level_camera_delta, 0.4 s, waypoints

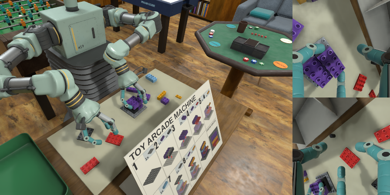R -118 540 372, 55 82 -17, -78 58 24, 63, tips 0 -39 147, 34 20 147, -34 20 147. L -8 579 575, 46 80 -38, 62 -60 -51, 72, tips 0 43 146, 38 -22 147, -38 -22 147. Base. Camera 656, 3 69 72, 100 -5 0

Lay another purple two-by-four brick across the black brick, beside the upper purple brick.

R500500500500500500501t500500500i500500500m500500500 L499510501500500500485t500501500i495501500m505501499 B500500500
